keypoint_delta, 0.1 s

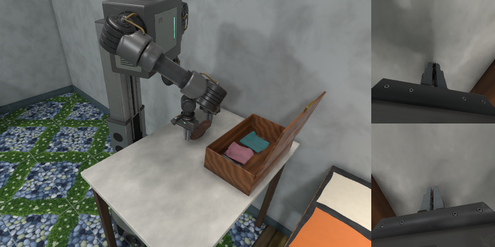R 37 775 985, 2 100 -3, -77 3 64, 4. L 166 775 1147, 4 100 -3, 77 -5 -64, 6. Base. Camera 822, 2 57 82, 100 -4 0

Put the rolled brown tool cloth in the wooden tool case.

R503490501497500501503500495 L501489500507499494500501500 B500500500
